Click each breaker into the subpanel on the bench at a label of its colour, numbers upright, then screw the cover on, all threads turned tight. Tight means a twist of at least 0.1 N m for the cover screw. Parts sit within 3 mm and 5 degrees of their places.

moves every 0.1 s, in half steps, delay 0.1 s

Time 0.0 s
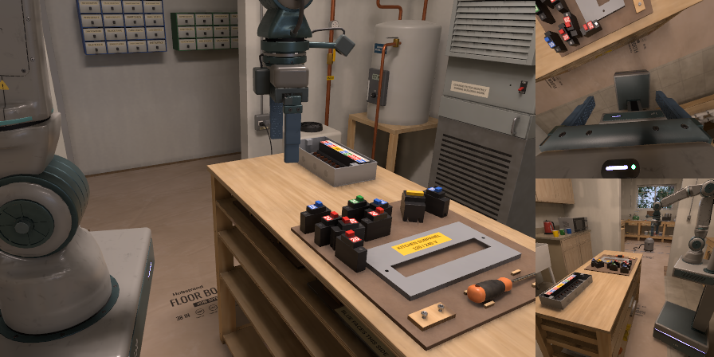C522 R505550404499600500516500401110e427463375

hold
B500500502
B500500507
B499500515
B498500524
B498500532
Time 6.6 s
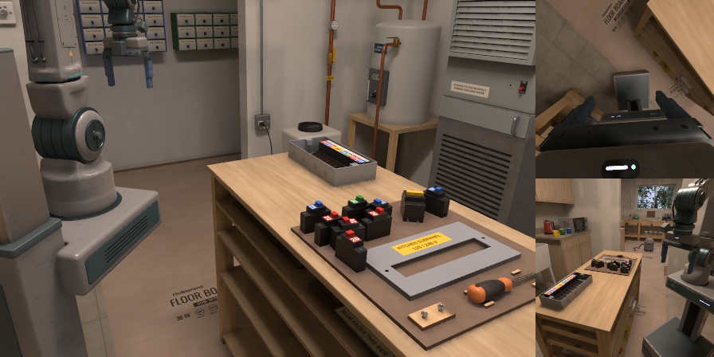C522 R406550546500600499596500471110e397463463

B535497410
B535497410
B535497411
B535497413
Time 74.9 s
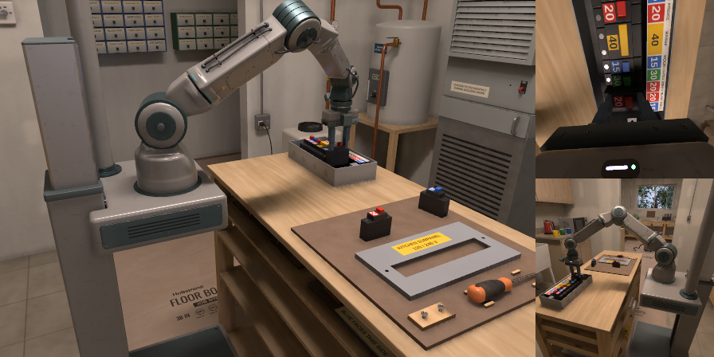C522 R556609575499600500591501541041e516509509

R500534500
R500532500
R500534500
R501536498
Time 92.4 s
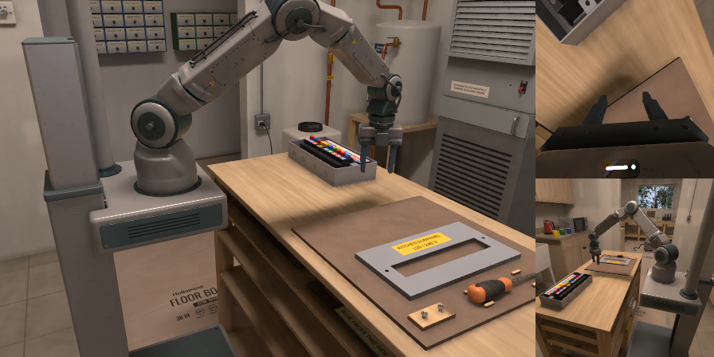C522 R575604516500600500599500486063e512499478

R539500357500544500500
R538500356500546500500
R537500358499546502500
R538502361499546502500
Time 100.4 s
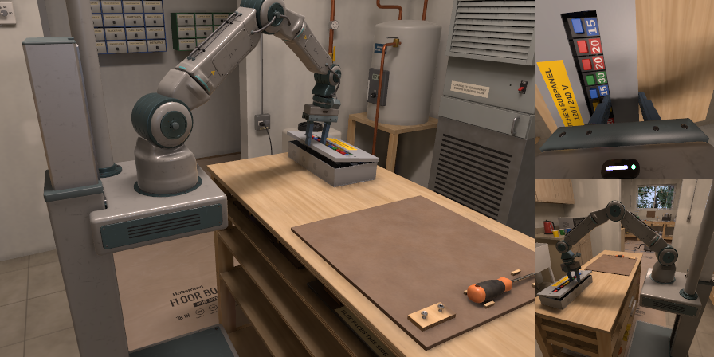C522 R538607585486599493410484459049e496500534

R500508500
R500502500
hold
hold
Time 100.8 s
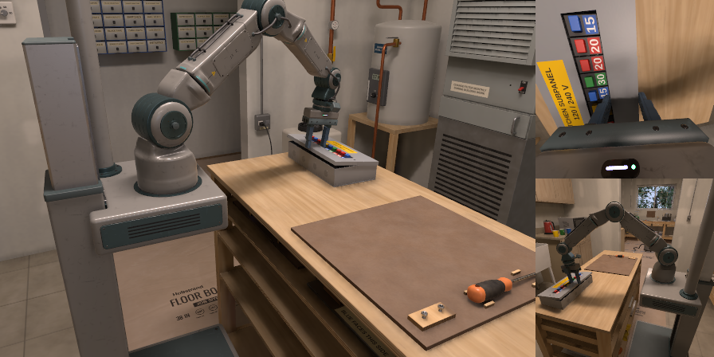C522 R538609585486599493410485460049e496502535

R499500497500500500510
R499500497500500500506
hold
hold
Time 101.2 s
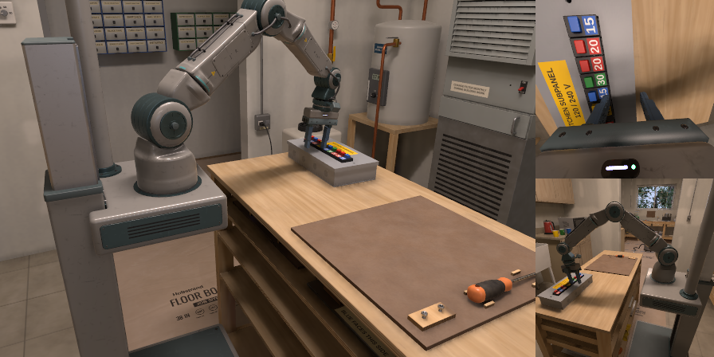C522 R538609585486599493410485460055e496502535

R500500500
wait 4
R502484483500496500468
R508472461500492500500
R515474419501484498500
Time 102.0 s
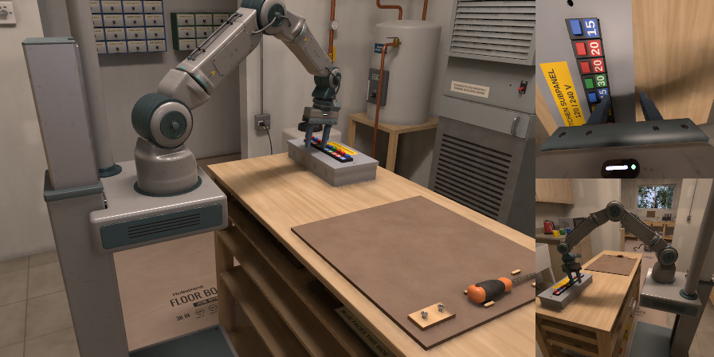C522 R539607583486599493411485458037e496501534

R521490384501478498500
R525500363502474496500
R528500358502474496500
R527500355502472496500e505468421
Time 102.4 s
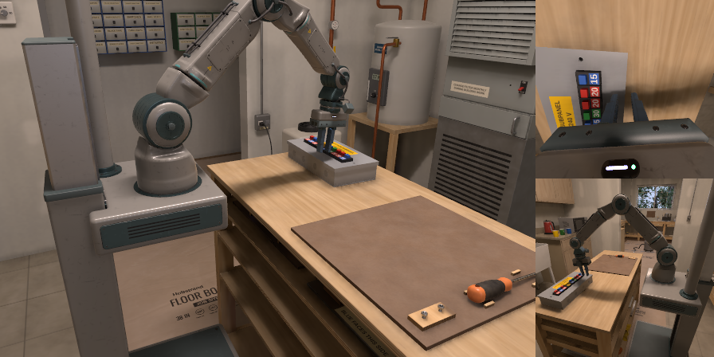C522 R544605557490599493419487443023e496491519

R527500355501472498500e506472419
R527500355501472498500e504478422
R526500357501472498500e502482426
R524500356502472496500e500484425
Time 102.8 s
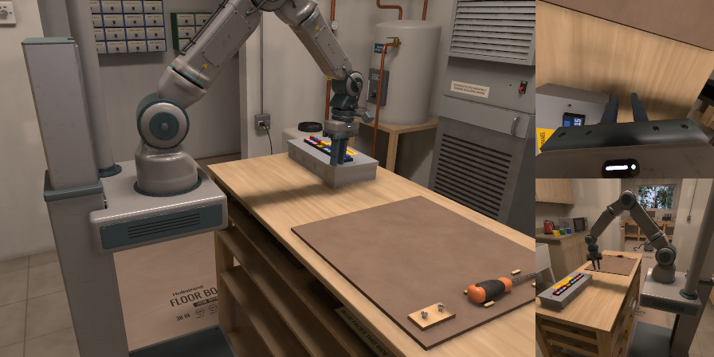C522 R549605531492599493430489429023e497487507

R524502356502472496500e502488426
R526500357501472498500e502494426
R526500357501472498500e503500424
R526500357501472498500e502504421
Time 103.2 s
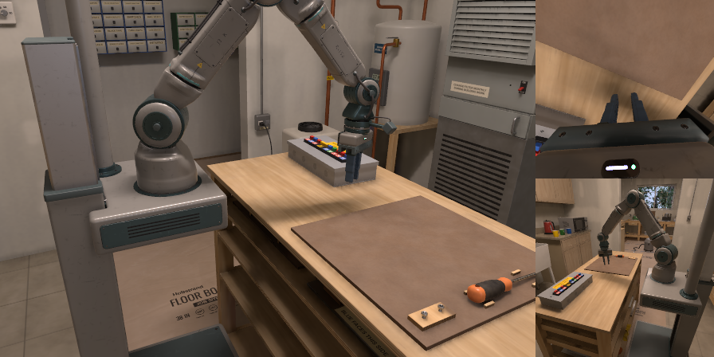C522 R555605502495600493446492417023e497484491

R526500357501472498500
R525500359503472499500
R525500359503474499500
R524500356503474499500
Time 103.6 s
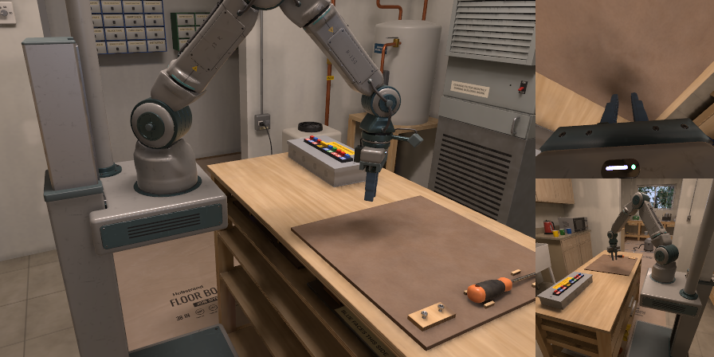C522 R561605473497600495463494407023e498486475

R524502356501472498500
R525500359501472498500
R525500359503472499500
R523500358503472499500e499544410
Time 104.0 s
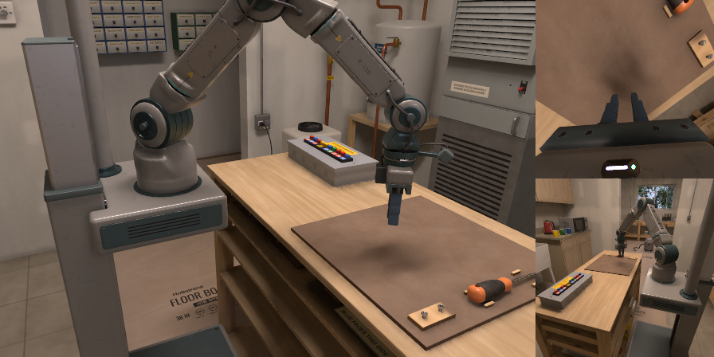C522 R567605445499600497481496402023e499491459

R524502356503472499500
R523502358503472499500
R524506365503472499500
R519522387503476499500
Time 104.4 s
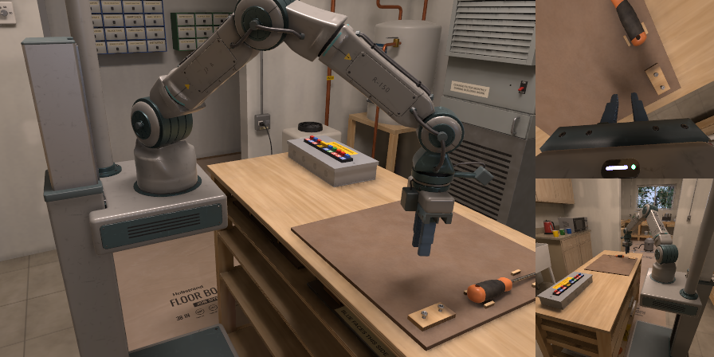C522 R572606416499600499501499400023e500501441

R513544414502482501500
R509560450500490500500
R506564476
R502550492
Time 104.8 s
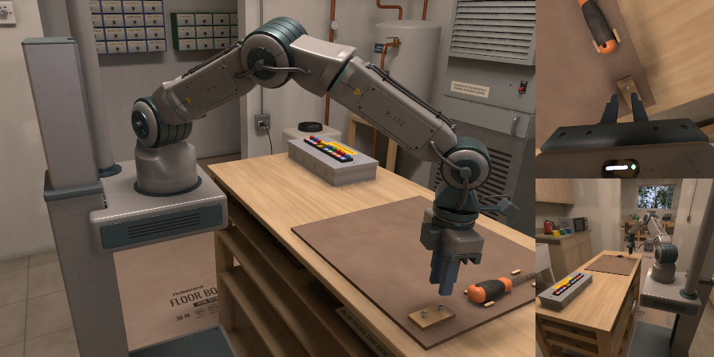C522 R575615400499600501512501401023e503515431

R501530498
R502512501
hold
R499500502
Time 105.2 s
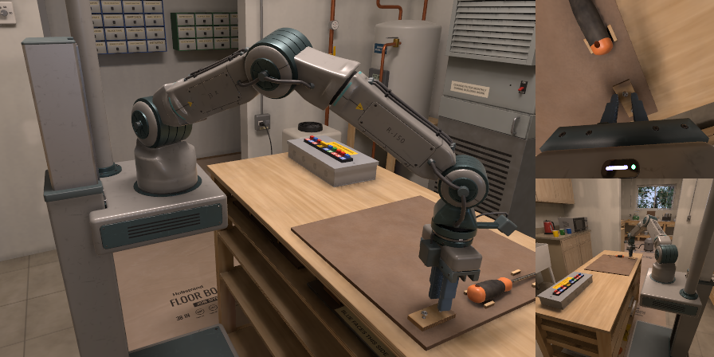C522 R575621400499600500512501401023e504520430

hold
hold
R503508499
R507514499
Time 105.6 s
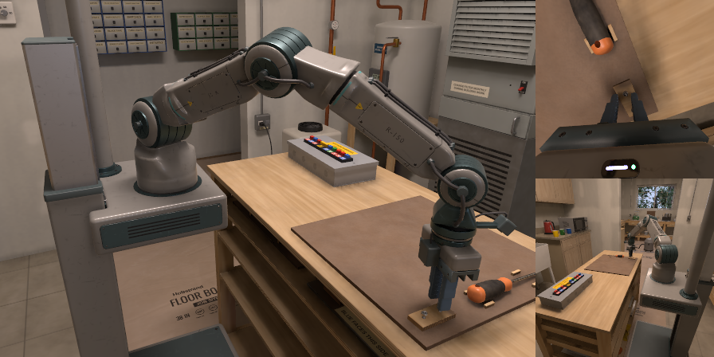C522 R575621400500600500512500401023e504519430

R505516498
R503512499
hold
hold
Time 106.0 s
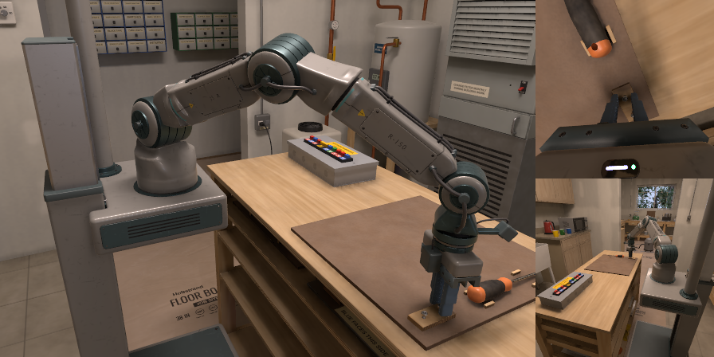C522 R576624399499600500512500401023e506522430

hold
R500500500500500500478
R500500500
hold
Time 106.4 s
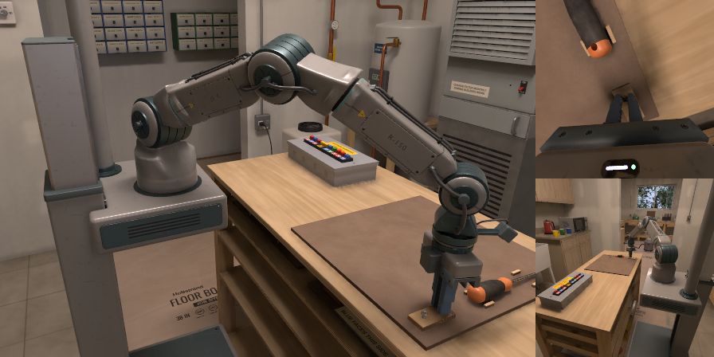C522 R576624399499600500512500401010e506522430

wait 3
R500480500
R499456502
R499424506
R498412520500494500500
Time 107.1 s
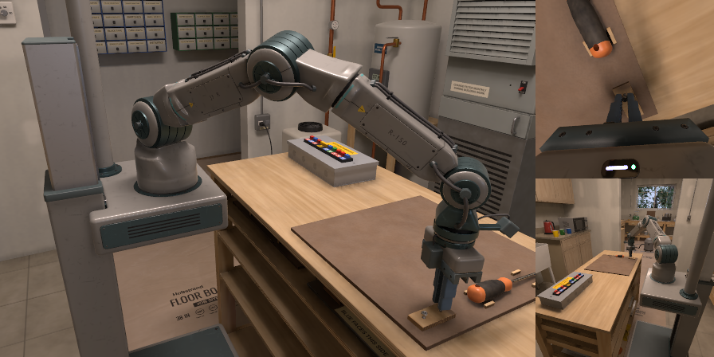C522 R576620399499600500512500401010e505520430

R499430561500462500500e475442521
R497460605500426500500
R495486634499406502500
R495494646500402500500
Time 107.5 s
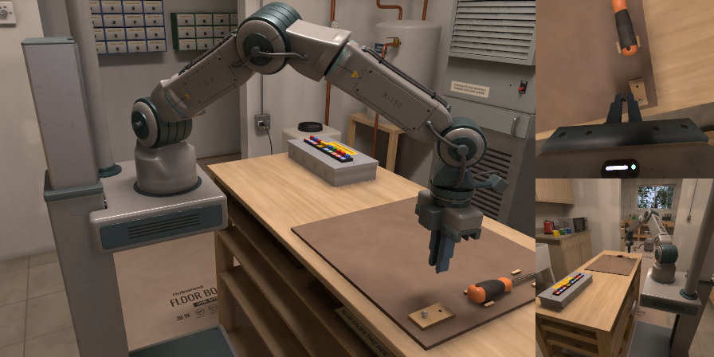C522 R576607411500600500536500407010e500508434

R495500650502402501500
R494500647502402501500
R494500647500402500500e503482527
R493500649500402500500
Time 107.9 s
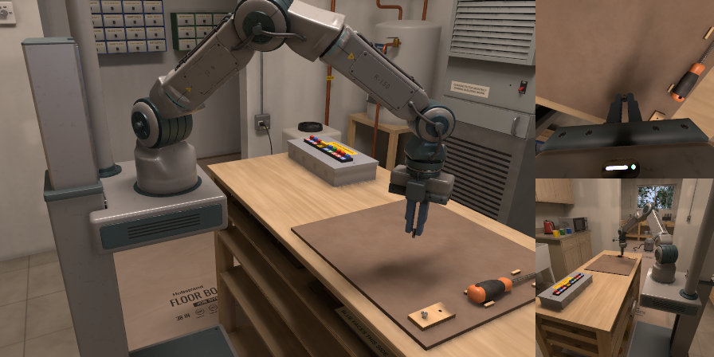C522 R574606444499600500591501459010e499499443

R494498647500402500500
R494500647500402500500
R494500647500402500500
R494500647502402501500
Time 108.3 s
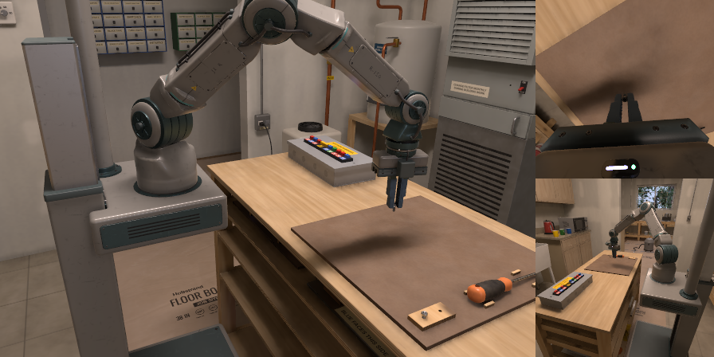C522 R572606470500600500598500519010e501498449

R494500647502402501500e535520535
R493500649500402500500e541526538
R493500649500402500500
R493500649500402500500
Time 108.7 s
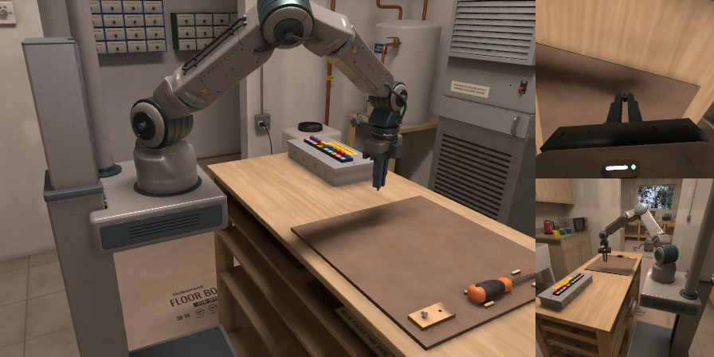C522 R570606500499600500563500578010e508502456

R494500647500404500500
R494498647501404498500
R494498647503402499500
R495500643502404501500
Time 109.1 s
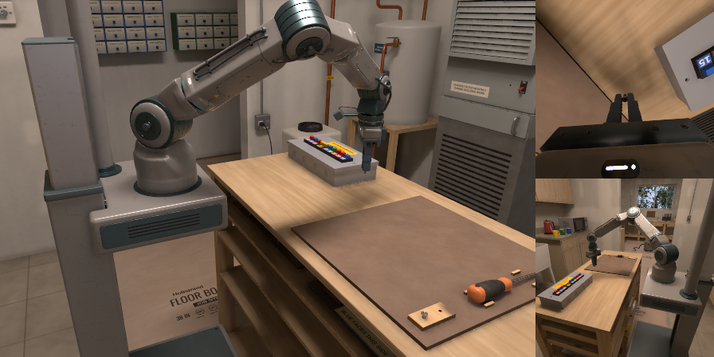C522 R568605531500600500499500600010e517508469

R495506621500418500500e536552572
R496510594501438498500
R497514551501464498500
R498516520
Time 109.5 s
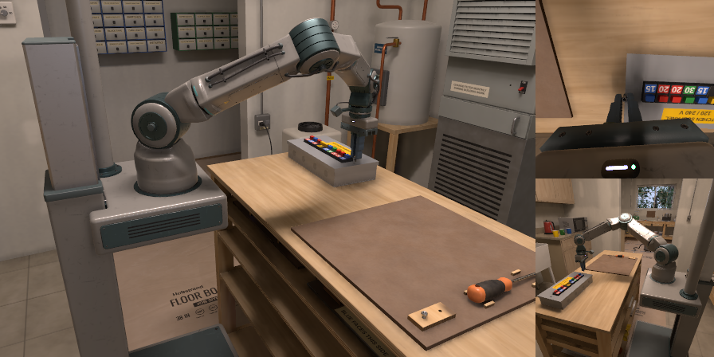C522 R567606556499600500444500583010e524518484

R501512503
hold
hold
hold
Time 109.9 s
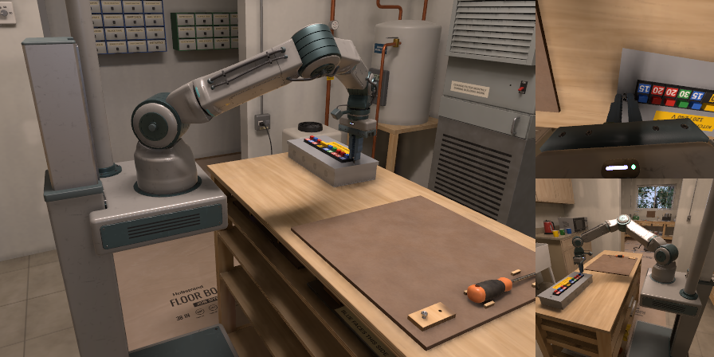C522 R567609558500600500439500579010e525520486

R500504500
R502508501
R502510501
R502510501
hold
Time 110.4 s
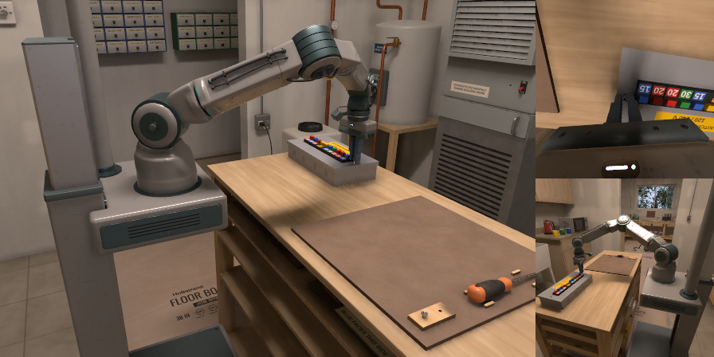C522 R567610558500600500439500579010e525521486

hold
hold
R501506498
R501514498500508500500
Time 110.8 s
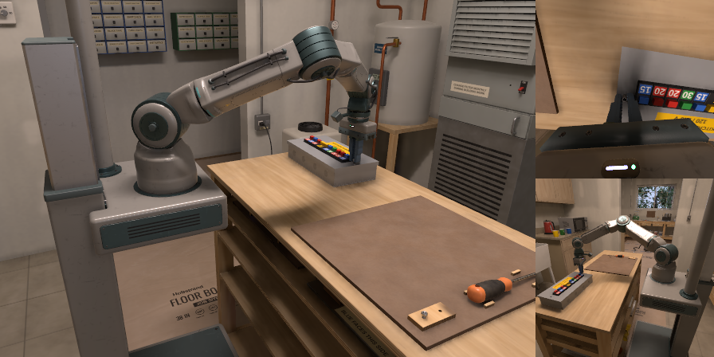C522 R567611559500600500439500579010e525521487

R500512500500548500500
R500504500500594500500
R500502500502618501500e490478518
R500502500502624501500
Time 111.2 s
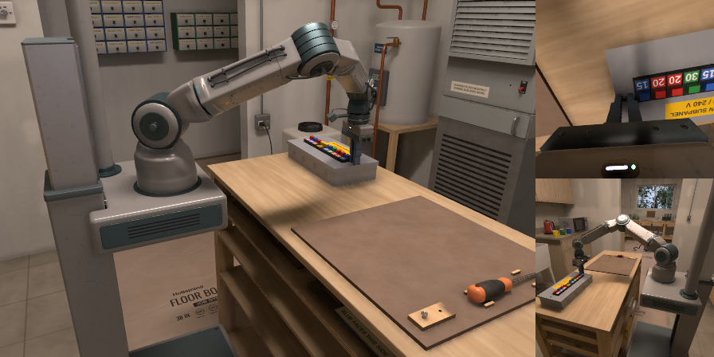C522 R567612558500600500478500598010e525520488

R499502502502624501500
R499502502500624500500
R499502502499624502500e487478525
R499502502501624503500
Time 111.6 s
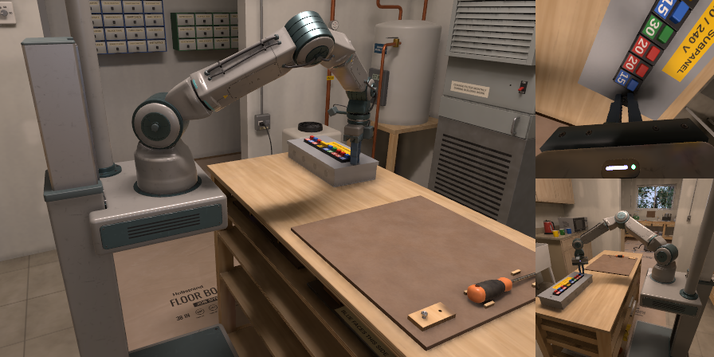C522 R567612558500600500560500580010e522514493

R501502503502624501500
R501502503500624500500
R501502503500624500500
R501502503500624500500
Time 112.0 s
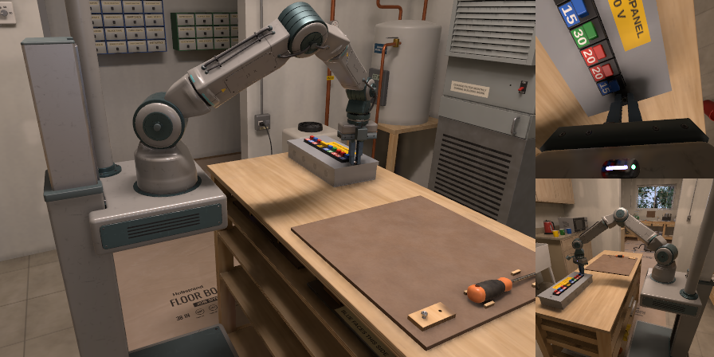C522 R567613558500600500600500494010e517508500

R501502503502624501500e485486531
R501502503502624501500
R503500504502624501500
R503502504502624501500
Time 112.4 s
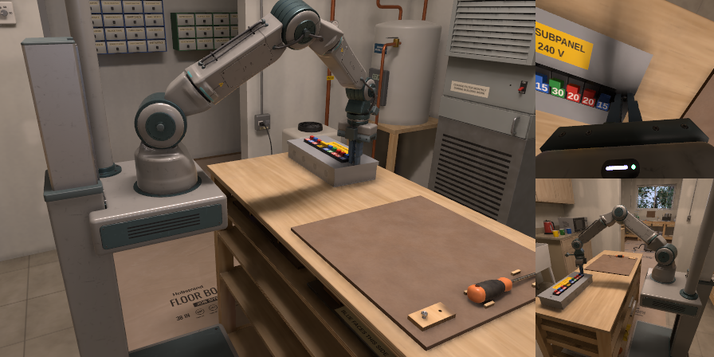C522 R567613558499600500560500420010e514505507

R503502504502624501500
R503502504500624500500e484492533
R503502504500624500500
R503502504502624501500
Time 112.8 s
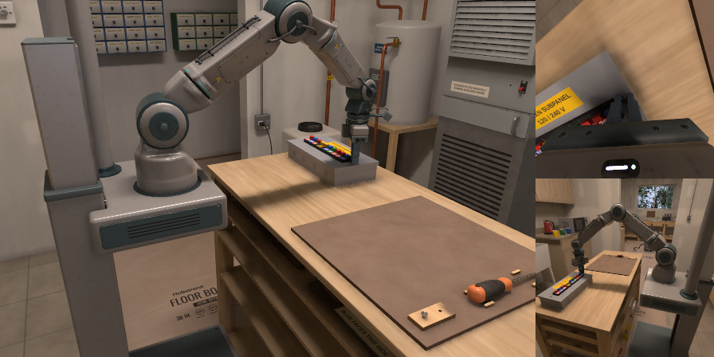C522 R567613558499600500488500401010e511503512

R503502504503624499500
R501502503503624499500
R501502503502624501500
R501502503502626501500
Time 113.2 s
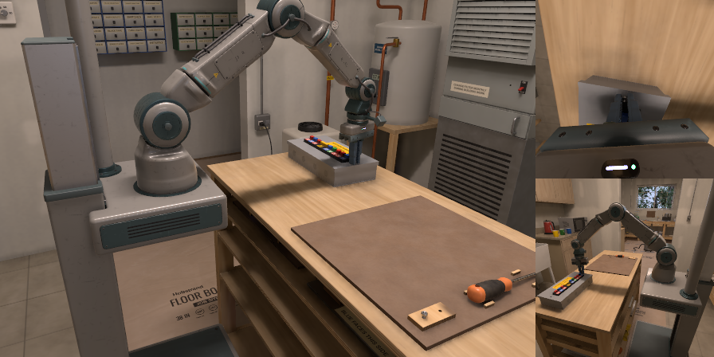C522 R567613558499600500416500445010e507502520

R501502503502626501500
R501502503500624500500e482502533
R500502504500624500500
R500502504502624501500
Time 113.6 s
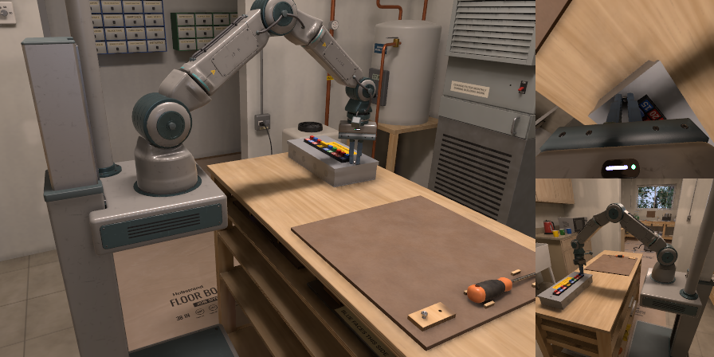C522 R567613558499600500404499529010e503502527

R500502504502624501500
R498504504502616501500e469518561
R500502504502576501500
hold
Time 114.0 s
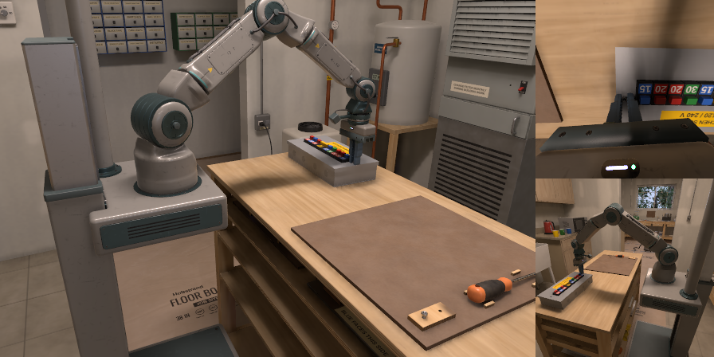C522 R567613558500600500457500590010e498504536

hold
hold
R498502504500498500510e497504510
R499504502500498500505e495506513
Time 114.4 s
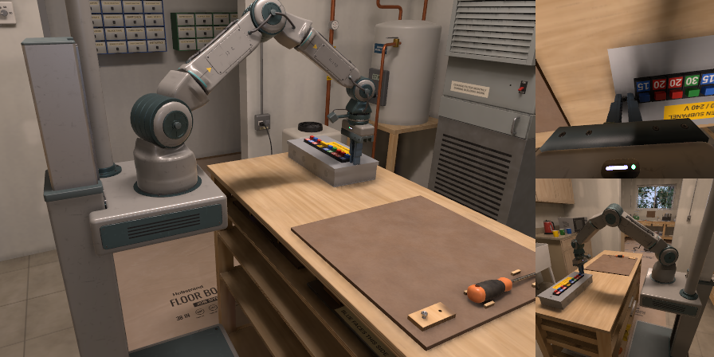C522 R567613558500600500462500593019e496505539

hold
hold
R500498500500488500500e498500504
R500494500500470500500
